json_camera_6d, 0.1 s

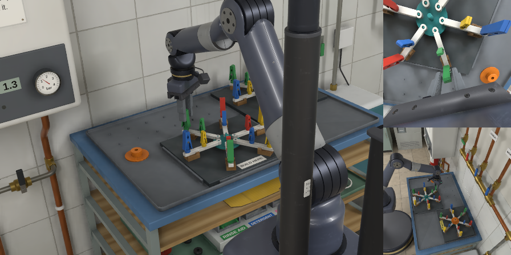R -17 -38 1519, 6 88 47, -47 44 -76, 27. Base. Camera 772, -6 -88 -47
{"arm": {"position": [-0.017, -0.038, 1.519], "rotation": [0.880, 0.178, -0.441, -0.472, 0.439, -0.764], "gripper": 0.027}, "base": [0.000, 0.000, 0.000]}

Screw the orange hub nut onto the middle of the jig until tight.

{"arm": {"position": [-0.026, -0.069, 1.499], "rotation": [0.904, 0.162, -0.397, -0.425, 0.448, -0.787], "gripper": 0.027}, "base": [0.000, 0.000, 0.000]}
